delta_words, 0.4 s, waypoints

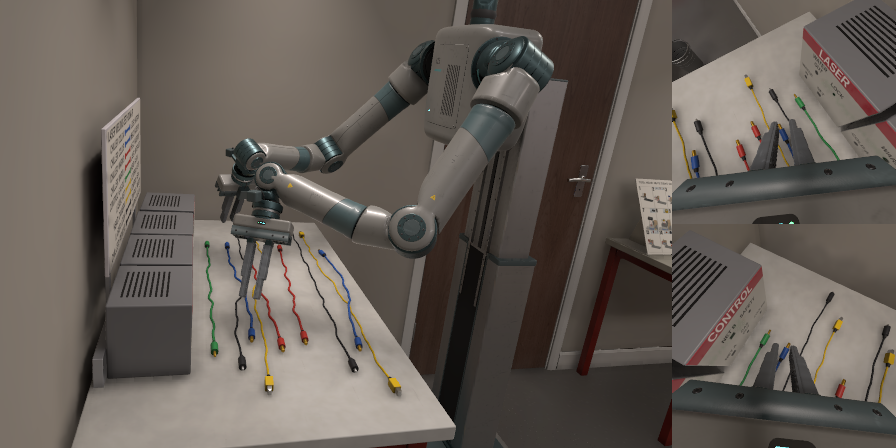R -288 489 1560, -28 87 41, 83 0 56, 21. L -135 489 1032, -7 87 -49, -99 0 14, 20. Base. Camera 598, 3 29 96, 99 -11 0

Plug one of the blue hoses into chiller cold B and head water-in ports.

R down 55 away 7 cw 21 L right 7 down 55 away 6 ccw 18 B500500500
